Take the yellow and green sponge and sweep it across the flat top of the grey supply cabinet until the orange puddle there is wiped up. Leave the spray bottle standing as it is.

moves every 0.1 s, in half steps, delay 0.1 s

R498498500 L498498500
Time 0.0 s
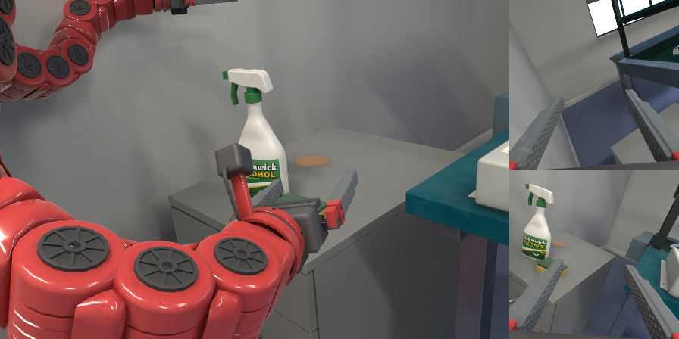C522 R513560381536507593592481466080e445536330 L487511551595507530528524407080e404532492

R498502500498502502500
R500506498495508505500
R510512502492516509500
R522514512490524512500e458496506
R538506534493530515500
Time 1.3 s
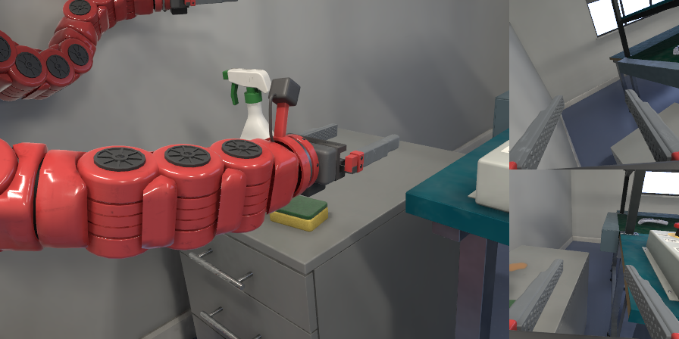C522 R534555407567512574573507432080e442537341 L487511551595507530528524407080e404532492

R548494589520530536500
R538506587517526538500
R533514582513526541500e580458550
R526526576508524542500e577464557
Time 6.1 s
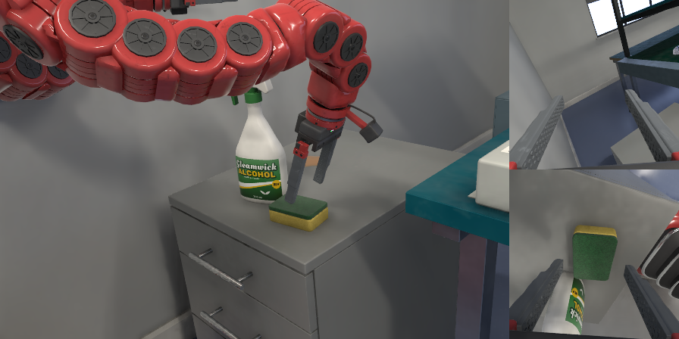C522 R513596449473594521437500422080e493526404 L487511551595507530528524407080e404532492

R488548510500500498500
R493534507
R494524501
R496512499
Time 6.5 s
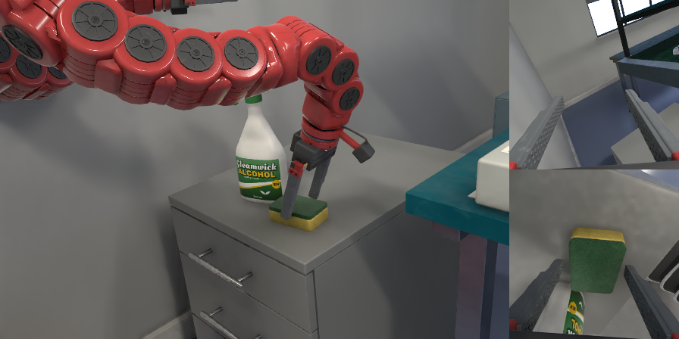C522 R511605451473594521437500422080e491529407 L487511551595507530528524407080e404532492

hold
hold
R500498500
hold
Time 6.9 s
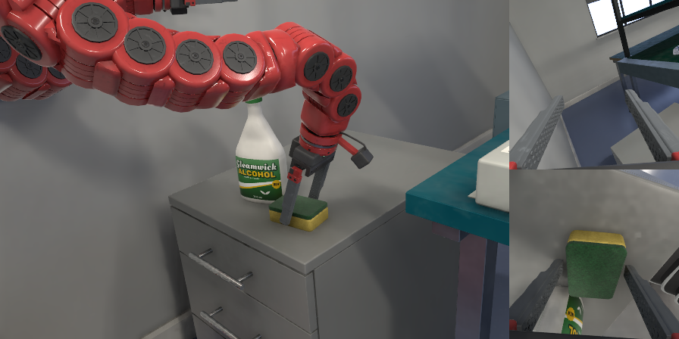C522 R510607451473594521437500422080e490530407 L487511551595507530528524407080e404532492

hold
hold
R498498500500500500471
hold
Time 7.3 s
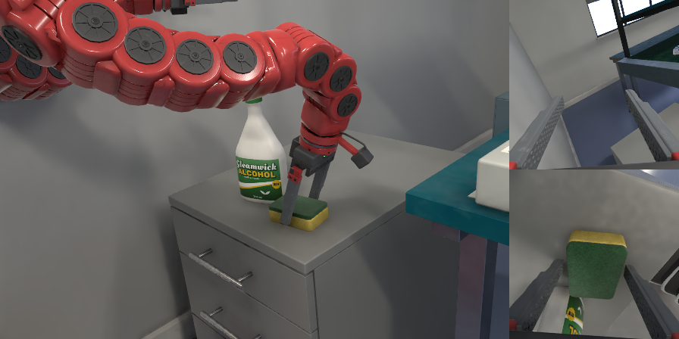C522 R510607451473594521437500422080e490530408 L487511551595507530528524407080e404532492

hold
hold
R500498498
hold
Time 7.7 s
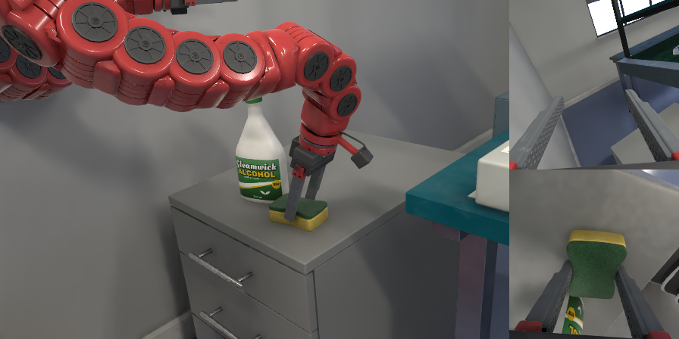C522 R510607451473594521437500422052e490530408 L487511551595507530528524407080e404532492

hold
hold
R501488496
R505476497500504500500
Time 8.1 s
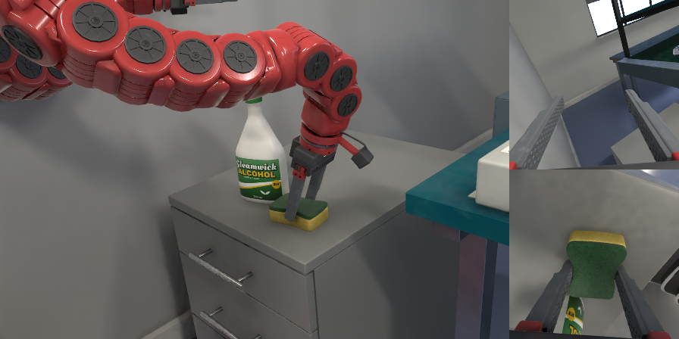C522 R511607451473594521437500422052e490530408 L487511551595507530528524407080e404532492

R516454501500510500500
R528438513500518500500
R544428537500528500500
R554428559500538500500
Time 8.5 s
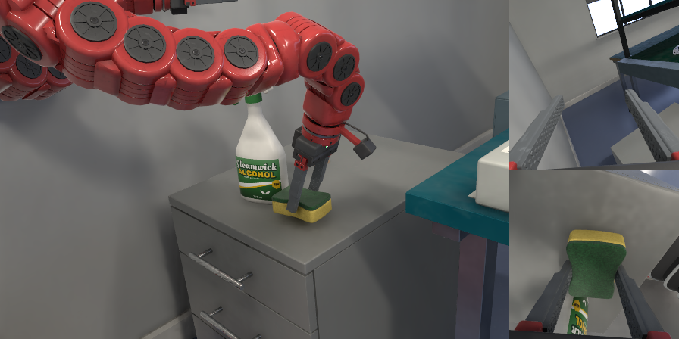C522 R513601451475594523434500425052e491528406 L487511551595507530528524407080e404532492

R561432577500544500500
R565434586500548500500
R561438585500548500500
R559438587500548498500e514432588
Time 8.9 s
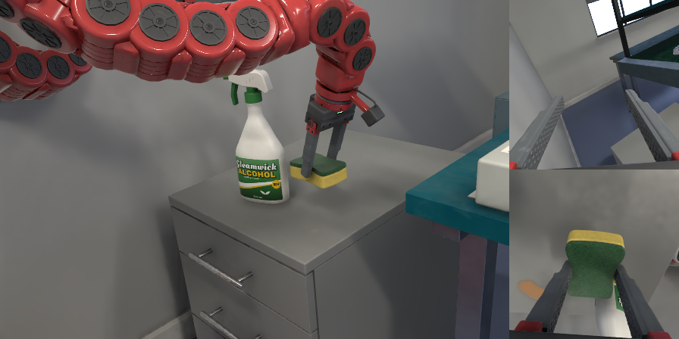C522 R523590462480594528418500443052e496520415 L487511551595507530528524407080e404532492

R553440583500548498500
R551440587500548498500
R541442585500550498500
R535444582498550498500
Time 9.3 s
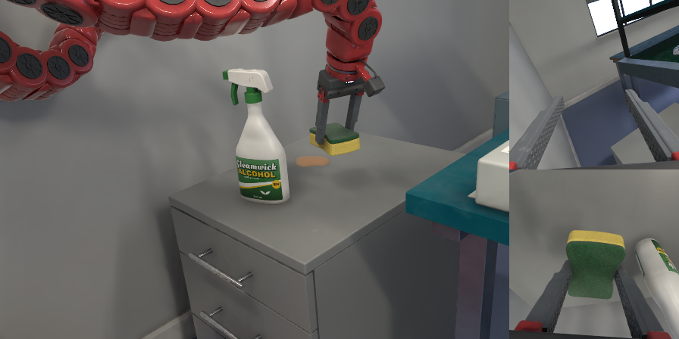C522 R533580477488594533405499468052e498508429 L487511551595507530528524407080e404533492

R529442583498548498500
R523442582498548498500
R518442579498548498500
R515442580498548498500
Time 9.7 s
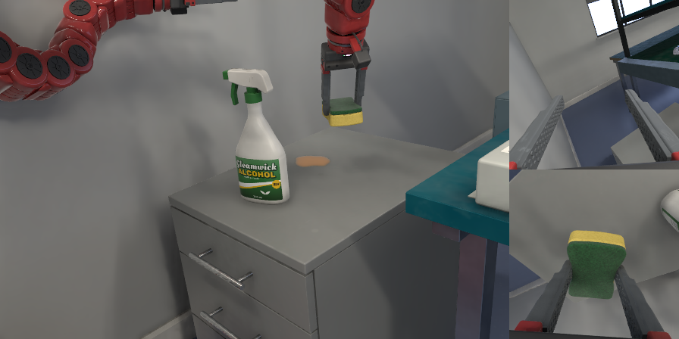C522 R538571491498594534400499496052e498495443 L487511551595507530528524407080e404533492

R514442576500548498500
R514444574500546498500
R513452560500538498500
R508464542500528500500
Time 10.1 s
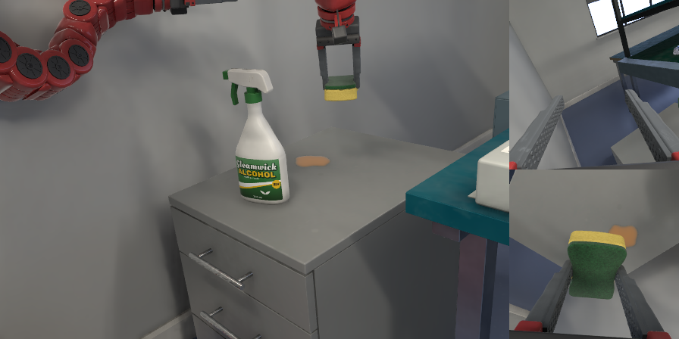C522 R541562505508594533403500523052e497482454 L487511551595507530528524407080e404533492

R504480521500516500500
R498490508
hold
hold
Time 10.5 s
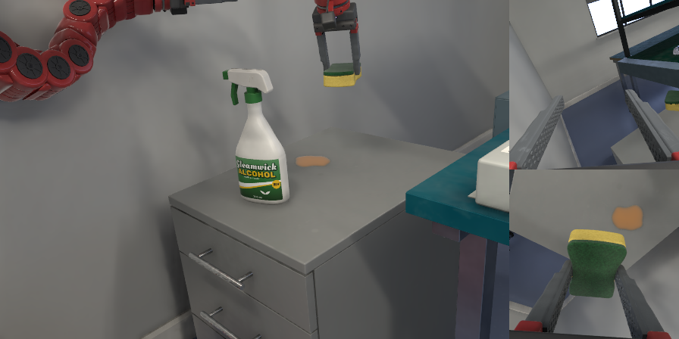C522 R543558511512594531407500536052e498480457 L487511551595507530528524407080e404533492

hold
hold
hold
hold
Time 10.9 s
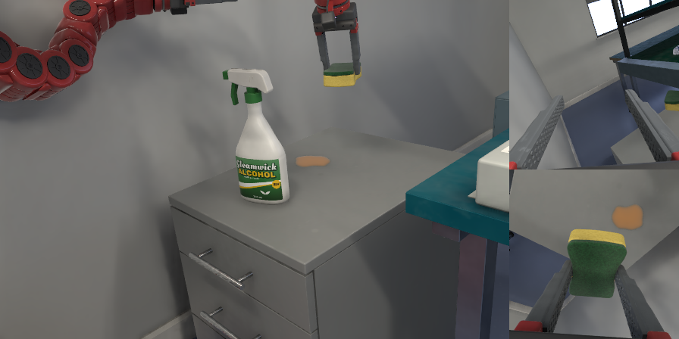C522 R543558511512594531407500536052e498480457 L487511551595507530528524407080e404533492

R495496495
hold
hold
hold
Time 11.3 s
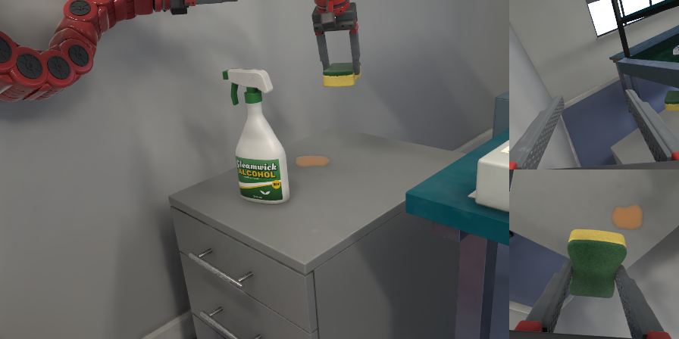C522 R542558511512594532406500535052e497480457 L487511551595507530528524407080e404533492

hold
R497498495
Re508486500
Re513476498
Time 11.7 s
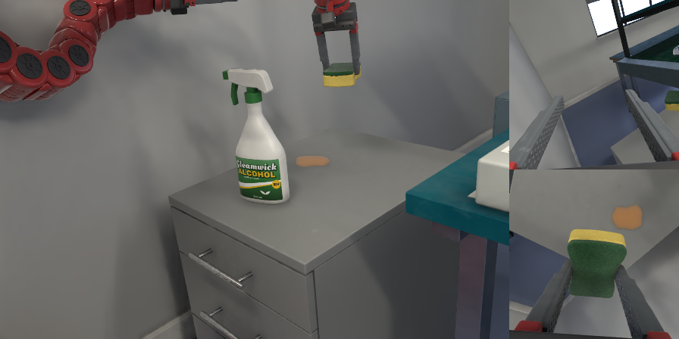C522 R542558511512594532406500535052e497480457 L487511551595507530528524407080e404533492

hold
hold
hold
hold
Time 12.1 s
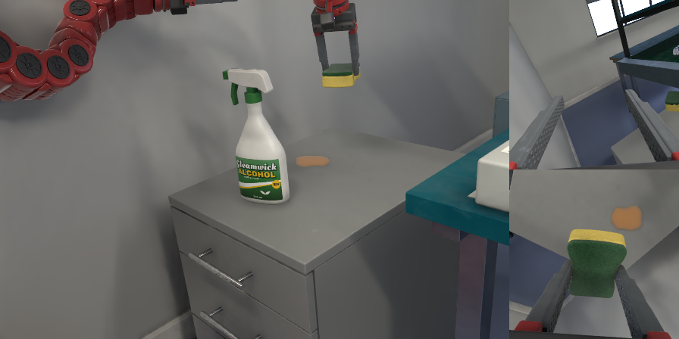C522 R542558511512594531406500535052e499475457 L487511551595507530528524407080e404532492

R498496498
hold
hold
R498498498 L498498498
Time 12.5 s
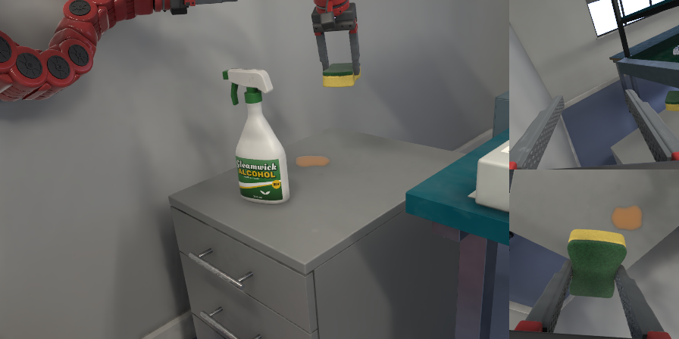C522 R542558511512594532407500535052e499475457 L487511551595507530528524407080e404532492

R498506498e505514497 L498506498e502508502
R498518498e505526497 L498518498e502520502
R499532496e502540498 L498532498e502536502
R497544495e500560498 L498544500e502548502
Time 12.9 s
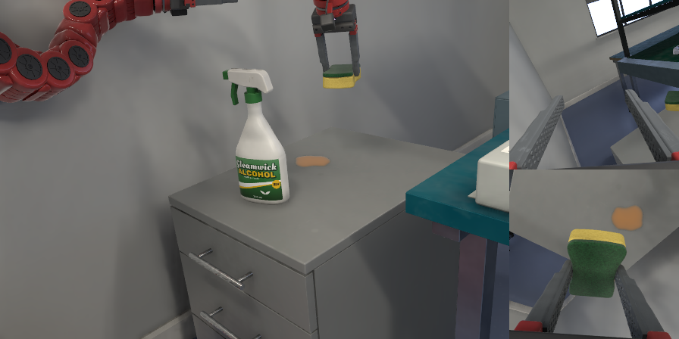C522 R542559511513594532407500536052e500475457 L487512551595507530528524407080e404534491

R498556498e498576498 L498556500e500556500
R498564500e498586498 L500564500e498560500
R498562498e498582498 L500562498e500560500
R498560498e498578498 L498560498e500560500
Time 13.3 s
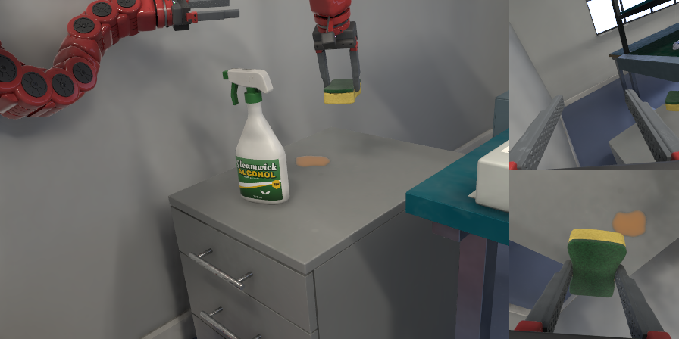C522 R542568511512594531406500535052e499485457 L487522551595507530528524407080e404542491

R498554498e498570498 L498554498e500558500
R498554498e498570498 L498554498e500556502
R498552498e498570498 L500552498e502554502
R498550498e498566498 L498550498e502554502
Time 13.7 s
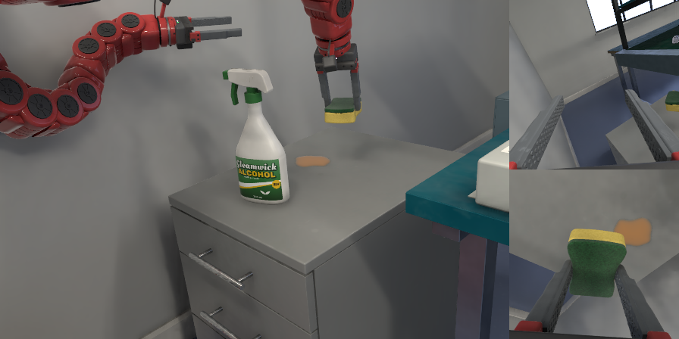C522 R542578511512594532407500535052e499495457 L487532551595507530528524407080e404552491

R498552498e498570498 L498554498e502556502
R498552498e498568498 L498554500e502556502
R498552498e498568498 L500554500e502556502
R498552498e498566498 L500552500e502556502
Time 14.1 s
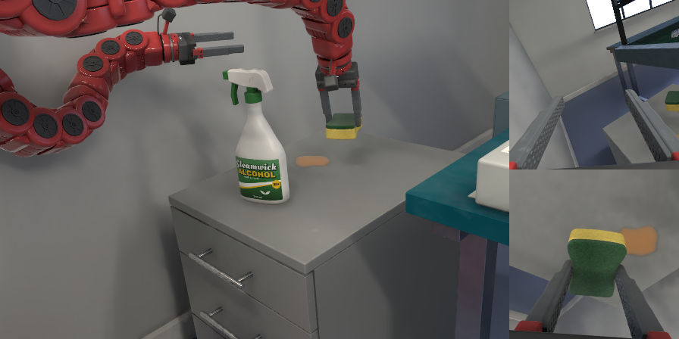C522 R542588510512594532407500535052e499505457 L487541551595507530528524407080e404562491

R498554498e498570498 L498552498e500556502
R498554498e498570498 L498554498e500556500
R498552498e498568498 L498552498e500554502
R498546498e500560498 L500548498e502552502
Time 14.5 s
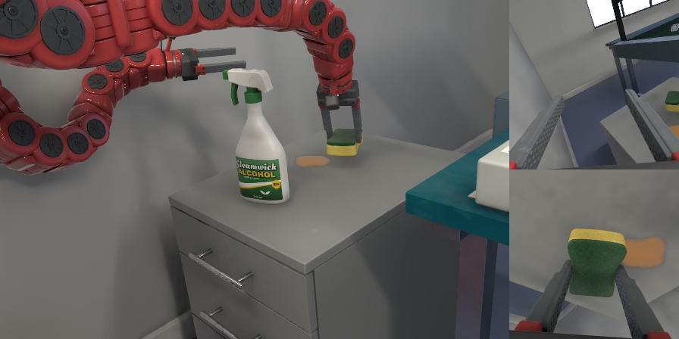C522 R542597510512594532406500535052e499514457 L487551551595507530528524407080e404571491

R498538498e500550500 L498540498e503548505
R498528498e500538500 L498528498e503538505
hold
hold
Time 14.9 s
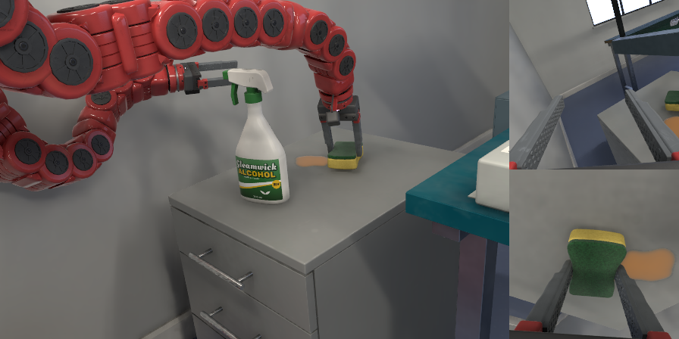C522 R542605511512594532407500536052e499521457 L487558551595507530528524407080e404579491

hold
hold
hold
R498504502
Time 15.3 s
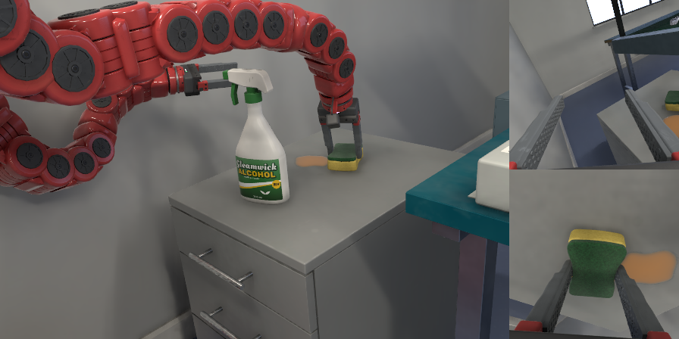C522 R542605510512594532407500535052e500521457 L487559551595507530528524407080e404580492

R493510505
R479514514
R463512522
R448506529502500500500
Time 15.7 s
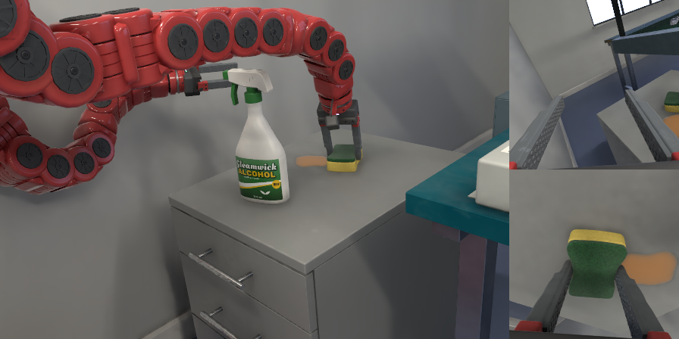C522 R541607511512594531407500535052e499524458 L487559551595507530528524407080e404580492

R437504531
R434500534 L500498500
R430502534
R432500534
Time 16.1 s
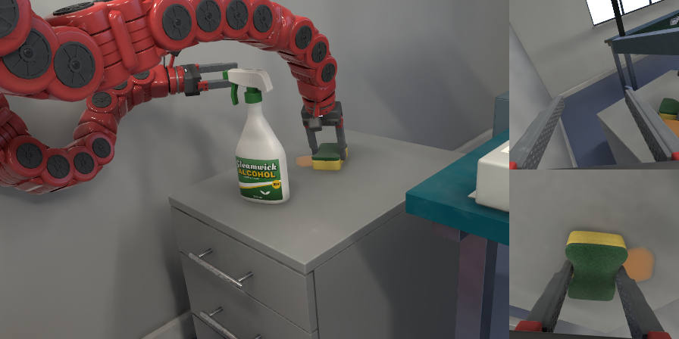C522 R532608517513594532407500536052e494518462 L487559551595507530528524407080e404580492

R431500532
R438502525
R451502513
R485500495
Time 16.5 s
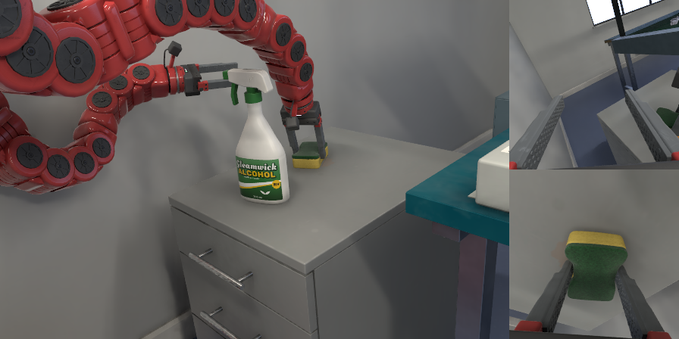C522 R521608522513594532407500536052e488514467 L487559551595507530528524407080e404580492

R519500477
R547500466
R562500461
R569500460
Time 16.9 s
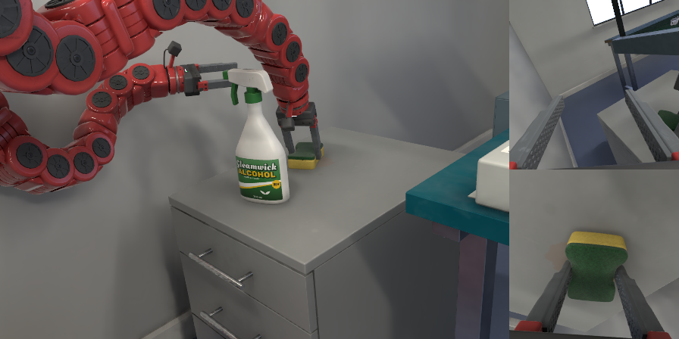C522 R521608520512594532406500535052e488513466 L487559551595507530528524407080e404580492

R571500461
R571500461
R570498463
R562486463
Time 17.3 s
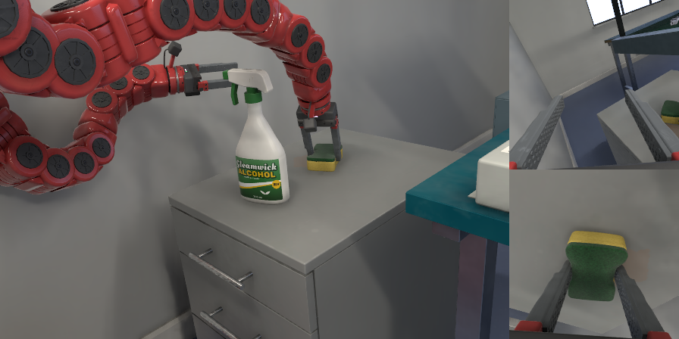C522 R532608515512594532406500535052e495516461 L487559551595507530528524407080e404580492

R557468468
R541462475
R527462485
R514472492
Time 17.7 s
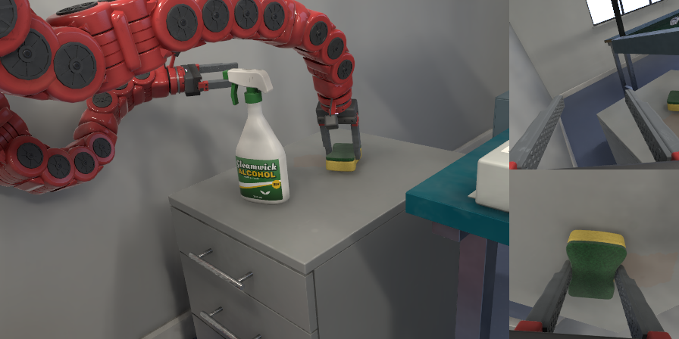C522 R542605509512594532407500536052e500517456 L487559551595507530528524407080e404580492

hold
hold
hold
hold
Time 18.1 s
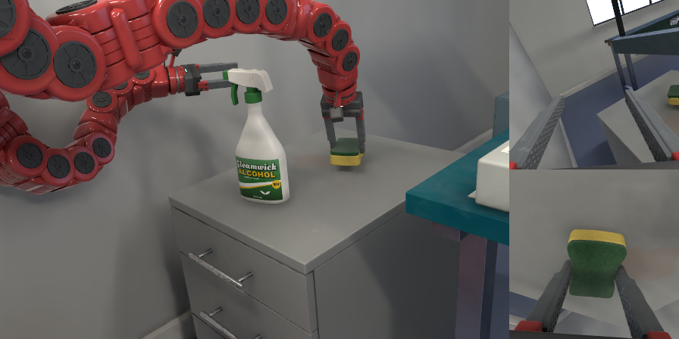C522 R543601508512594532406500535052e501515456 L487559551595507530528524407080e404580492

hold
hold
R502498500
hold
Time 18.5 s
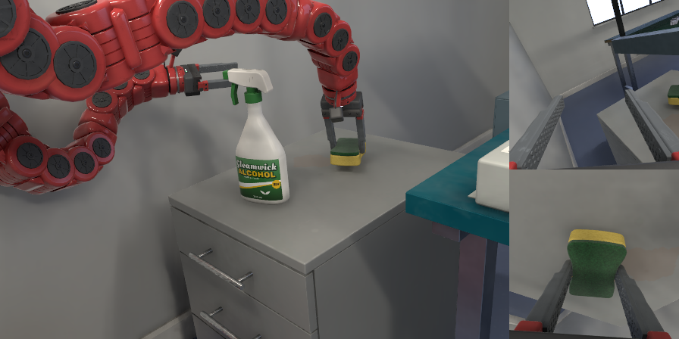C522 R543601508512594532406500535052e501515456 L487559551595507530528524407080e404580492

R500498500
hold
hold
hold
